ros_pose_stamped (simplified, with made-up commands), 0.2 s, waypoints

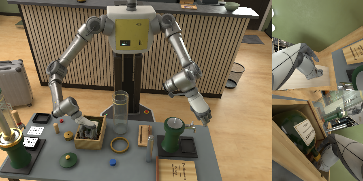R 634 -301 42, 50 -8 -86, 20 98 2, 25, tips 14 22 134, 16 80 136, 7 47 79, -11 44 70. L 774 267 287, -4 39 -92, -97 -25 -7, 18, tips 15 -27 134, 17 -75 136, 7 -47 80, -11 -43 71. Base. Camera 1459 -176 1046, -78 13 -62, 13 99 4
right_pose: {position: {x: 0.6341, y: -0.3007, z: 0.0417}, orientation: {x: 0.098, y: 0.961, z: -0.014, w: 0.260}}
right_gripper: {position: 0.0252}
right_thumb: {thumb_x: 0.0139, thumb_y: 0.0218, thumb_z: 0.1337}
right_index: {index_x: 0.0163, index_y: 0.0796, index_z: 0.1358}
right_middle: {middle_x: 0.0070, middle_y: 0.0469, middle_z: 0.0789}
right_ring: {ring_x: -0.0107, ring_y: 0.0441, ring_z: 0.0699}
left_pose: {position: {x: 0.7742, y: 0.2669, z: 0.2866}, orientation: {x: -0.778, y: 0.595, z: 0.136, w: 0.148}}
left_gripper: {position: 0.0182}
left_thumb: {thumb_x: 0.0146, thumb_y: -0.0265, thumb_z: 0.1345}
left_index: {index_x: 0.0168, index_y: -0.0749, index_z: 0.1355}
left_middle: {middle_x: 0.0066, middle_y: -0.0470, middle_z: 0.0804}
left_ring: {ring_x: -0.0108, ring_y: -0.0432, ring_z: 0.0715}
base: {forward: 0.0000, left: 0.0000, turn_left: 0.000}

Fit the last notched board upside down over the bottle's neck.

right_pose: {position: {x: 0.6303, y: -0.2998, z: 0.0500}, orientation: {x: 0.097, y: 0.961, z: -0.014, w: 0.260}}
right_gripper: {position: 0.0254}
right_thumb: {thumb_x: 0.0137, thumb_y: 0.0220, thumb_z: 0.1337}
right_index: {index_x: 0.0163, index_y: 0.0797, index_z: 0.1353}
right_middle: {middle_x: 0.0070, middle_y: 0.0470, middle_z: 0.0785}
right_ring: {ring_x: -0.0107, ring_y: 0.0438, ring_z: 0.0715}
left_pose: {position: {x: 0.7717, y: 0.2651, z: 0.3056}, orientation: {x: -0.756, y: 0.608, z: 0.117, w: 0.212}}
left_gripper: {position: 0.0185}
left_thumb: {thumb_x: 0.0148, thumb_y: -0.0262, thumb_z: 0.1345}
left_index: {index_x: 0.0166, index_y: -0.0751, index_z: 0.1355}
left_middle: {middle_x: 0.0067, middle_y: -0.0473, middle_z: 0.0801}
left_ring: {ring_x: -0.0108, ring_y: -0.0432, ring_z: 0.0716}
base: {forward: -0.0002, left: -0.0001, turn_left: 0.000}
